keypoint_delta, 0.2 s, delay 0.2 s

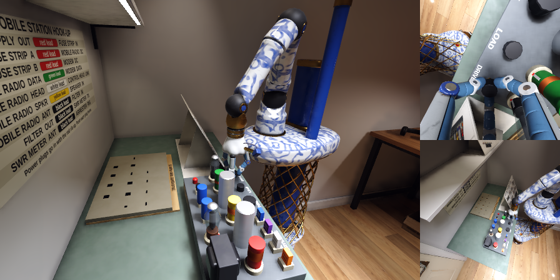R 99 417 658, 3 100 0, -97 3 -23, 18, tips 0 -17 146, 13 8 145, -17 8 146. Base. Camera 497, 1 40 92, 100 -3 0

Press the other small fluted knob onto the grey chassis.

R500503500486500497515499503t500519490i478489487m525484484 B500500500
